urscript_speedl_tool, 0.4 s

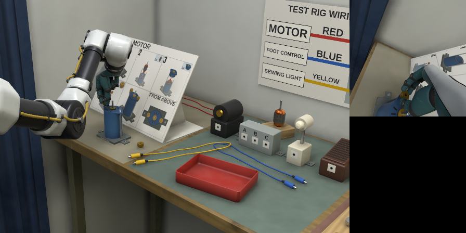R -215 497 1355, 0 100 1, -45 0 89, 12, tips 15 32 124, 24 59 125, 7 59 126, -10 43 56, -22 42 51. Base. Camera 1477, 1 38 93, 100 -2 0

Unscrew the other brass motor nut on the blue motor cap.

speedl(in_tool([-0.001, 0.001, 0.002, 0.00, 0.01, 0.74]), a=5)
rq_move(211)
set_thumb([0.002, -0.035, 0.008])
set_index([0.003, 0.025, 0.006])
set_middle([0.002, 0.024, 0.006])
set_ring([0.000, 0.000, 0.000])
set_little([0.000, 0.000, 0.000])
set_base([0.000, 0.000, 0.000])
